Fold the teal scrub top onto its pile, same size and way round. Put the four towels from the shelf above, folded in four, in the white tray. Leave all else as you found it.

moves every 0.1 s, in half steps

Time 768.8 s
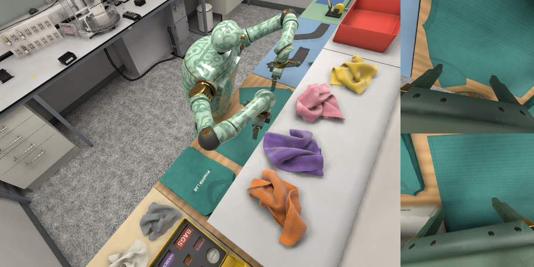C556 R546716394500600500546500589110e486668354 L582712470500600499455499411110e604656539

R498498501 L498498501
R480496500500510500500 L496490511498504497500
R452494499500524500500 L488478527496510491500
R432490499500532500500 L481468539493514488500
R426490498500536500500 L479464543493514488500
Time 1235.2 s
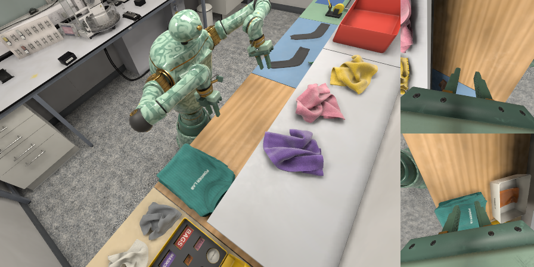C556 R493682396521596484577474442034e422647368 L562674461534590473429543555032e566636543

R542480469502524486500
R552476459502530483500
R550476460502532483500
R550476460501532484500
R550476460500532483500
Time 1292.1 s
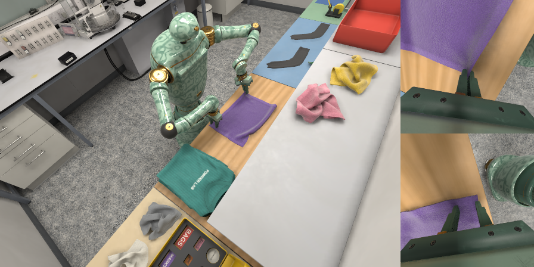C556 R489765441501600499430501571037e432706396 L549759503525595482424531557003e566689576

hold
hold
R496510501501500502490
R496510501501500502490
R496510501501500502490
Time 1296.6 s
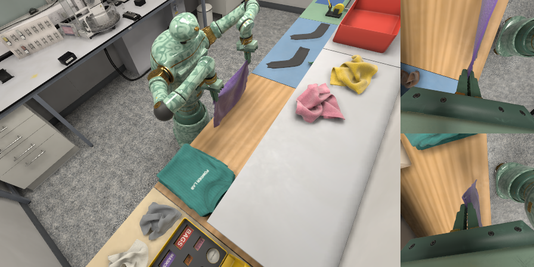C556 R495700436514598490419517557004e436667396 L547697505513599490421517559003e558652580

hold
hold
hold
hold
hold
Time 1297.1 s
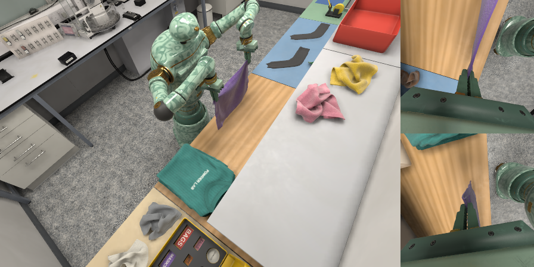C556 R495700436514598490419517557004e436667396 L547697505513599490421517559003e558652580

hold
hold
hold
hold
hold
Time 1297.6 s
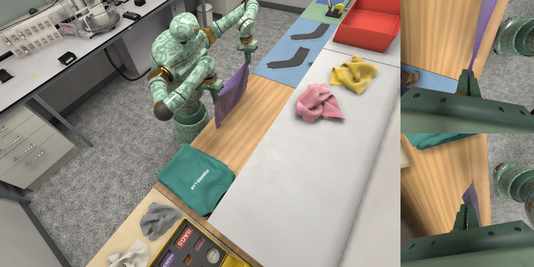C556 R495700436514598490419517557004e436667396 L547697505513599490421517559003e558652580

hold
hold
hold
hold
hold
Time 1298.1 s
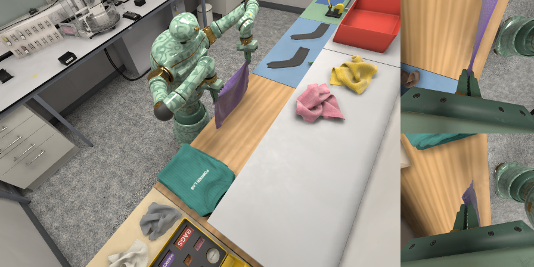C556 R495700436514598490419517557004e436667396 L547697505513599490421517559003e558652580

hold
hold
hold
hold
hold
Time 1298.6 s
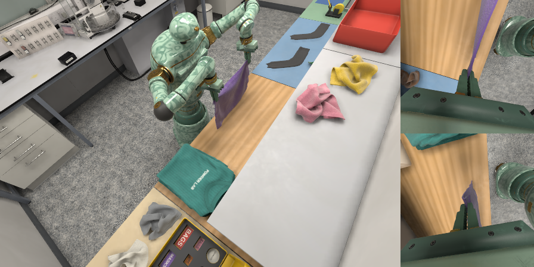C556 R495700436514598490419517557004e436667396 L547697505513599490421517559003e558652580

hold
hold
hold
hold
hold
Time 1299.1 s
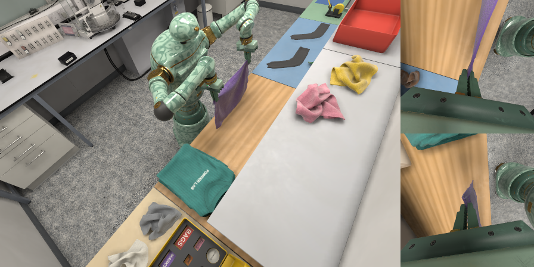C556 R495700436514598490419517557004e436667396 L547697505513599490421517559003e558652580

hold
hold
hold
hold
hold
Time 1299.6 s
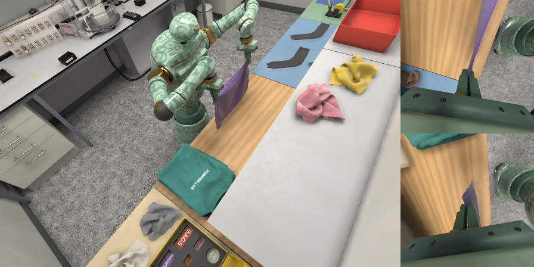C556 R495700436514598490419517557004e436667396 L547697505513599490421517559003e558652580

hold
hold
hold
hold
hold
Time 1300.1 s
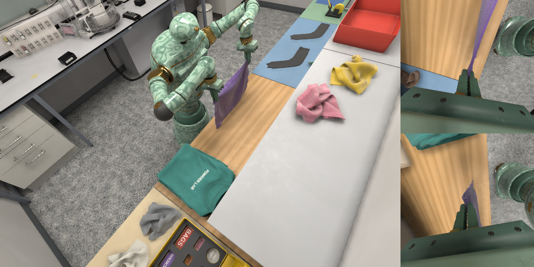C556 R495700436514598490419517557004e436667396 L547697505513599490421517559003e558652580

hold
hold
hold
hold
R500504500 L502502499
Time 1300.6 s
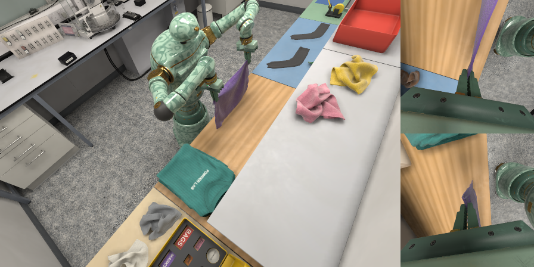C556 R495700436514598490419517557004e436667396 L547697505513599490421517559003e558652580

R511524492 L513522490
R524546482 L526544481
R534554475 L535554474
R537552473 L538554471
R537550473 L537550473500502500500
